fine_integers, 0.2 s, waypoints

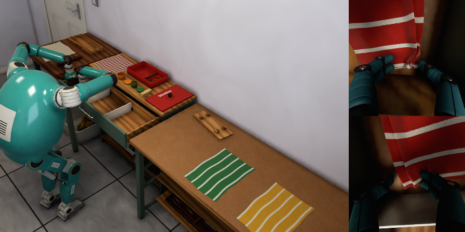R 449 66 742, 2 2 -100, 97 -24 1, 54, tips 0 -37 146, 12 35 147, -12 35 147. L 481 232 745, 0 -4 -100, -98 22 -1, 50, tips 0 33 145, 12 -35 147, -12 -35 146. Base. Camera -838 -1471 2082, 68 41 -61, 54 -84 5
44890,6621,74239,-24726,-19279,-455,5447,0,-3651,14563,1152,3469,14656,-1151,3541,14659,48068,23195,74531,19488,-24319,509,5035,0,3280,14541,1152,-3456,14680,-1152,-3475,14650,0,0,0

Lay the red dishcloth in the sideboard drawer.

44810,6630,74289,-24730,-19283,-469,5506,0,-3698,14555,1152,3489,14642,-1152,3565,14701,47635,23283,74630,19493,-24306,477,6030,0,4180,14541,1151,-3562,14684,-1152,-3565,14621,-21,5,4
